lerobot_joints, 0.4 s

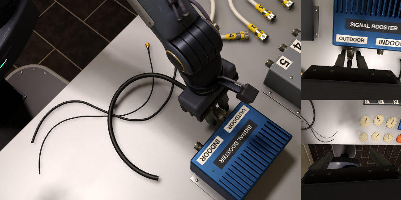R joints -40 6 -19 96 -17 85 23, 375 -177 302, 0 0 -100, 0 -100 0, 110. L joints 0 52 -1 71 -28 44 8, 649 226 43, 26 1 -97, -10 -99 -4, 30. Torso joints 526. Camera 753 -34 780, -29 26 -92, 81 58 -9
{"right_j1.pos": -39.7, "right_j2.pos": 5.7, "right_j3.pos": -19.5, "right_j4.pos": 96.5, "right_j5.pos": -16.9, "right_j6.pos": 85.5, "right_j7.pos": 22.6, "right_grip.pos": 100, "left_j1.pos": 0.3, "left_j2.pos": 52.3, "left_j3.pos": -1.2, "left_j4.pos": 70.5, "left_j5.pos": -27.7, "left_j6.pos": 44.3, "left_j7.pos": 8.4, "left_grip.pos": 27, "t1.pos": 526.4}

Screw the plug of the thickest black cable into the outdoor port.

{"right_j1.pos": -39.7, "right_j2.pos": 5.7, "right_j3.pos": -19.5, "right_j4.pos": 96.5, "right_j5.pos": -16.9, "right_j6.pos": 85.5, "right_j7.pos": 22.6, "right_grip.pos": 100, "left_j1.pos": 24.2, "left_j2.pos": 57.5, "left_j3.pos": 21.8, "left_j4.pos": 60.8, "left_j5.pos": -5.0, "left_j6.pos": 54.7, "left_j7.pos": -14.8, "left_grip.pos": 27, "t1.pos": 526.5}
